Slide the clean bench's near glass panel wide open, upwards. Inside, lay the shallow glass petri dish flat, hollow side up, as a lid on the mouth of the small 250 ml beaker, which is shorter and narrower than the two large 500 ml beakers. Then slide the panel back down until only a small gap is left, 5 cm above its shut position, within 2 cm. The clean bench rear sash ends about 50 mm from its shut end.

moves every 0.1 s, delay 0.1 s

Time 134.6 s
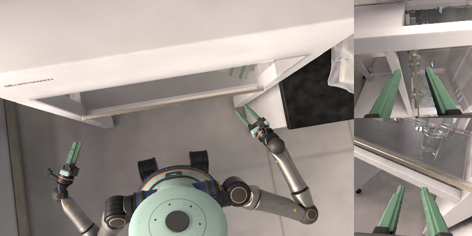C585 R567841291453553571584500555033e622811182 L387841256532500595500400500048e410856144

hold
hold
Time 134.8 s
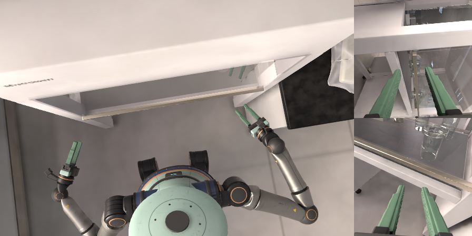C585 R567841291453553571584500555033e622811182 L387842256532500595500400500048e410856144

done
